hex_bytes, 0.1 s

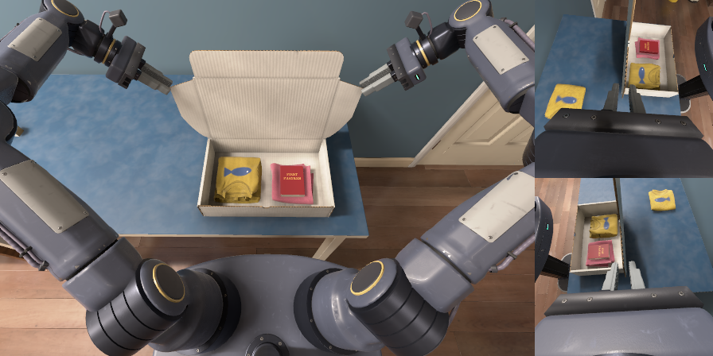R 255 446 523, -71 71 0, 0 0 100, 19. L -262 446 528, 71 71 0, 0 0 -100, 18. Base. Head 0 60. Camera 738, 0 87 49, 100 0 0

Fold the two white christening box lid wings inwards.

8017FB84E800800800D4D80080484E800800800D6B800800800800800
